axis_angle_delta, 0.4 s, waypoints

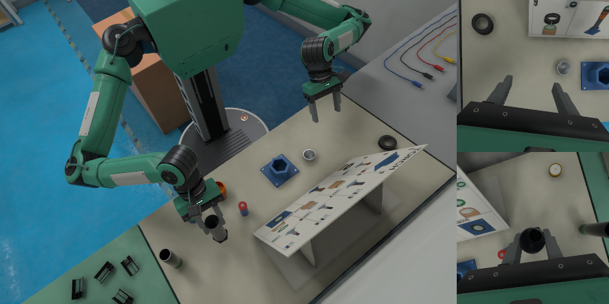R 666 -294 153, 43 -1 -90, -4 -100 -1, 38. L 543 198 121, 42 -5 -91, -11 -99 0, 73. Base. Camera 946 -290 868, -52 17 -84, 51 85 -15

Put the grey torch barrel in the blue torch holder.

right position: -3.2 6.6 5.7; rotation: -0.02 -0.02 1.00 11.4; gripper: 2.9
left position: 0.0 0.0 0.0
base: 0.0 0.0 0.0
